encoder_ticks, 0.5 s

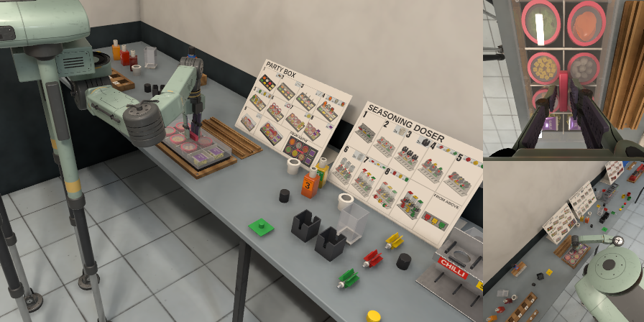R joints 86 96 -79 138 -78 93 -49, 532 -90 78, 0 0 -100, 98 21 0, 24. Torso joints 615. Base. Camera 18 -1269 819, 44 71 -55, 87 -49 7
3026,3138,1150,3614,1159,3106,1487,24,615,0,0,2048

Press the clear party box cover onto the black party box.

3025,3154,1187,3603,1197,3121,1484,40,615,0,0,2048
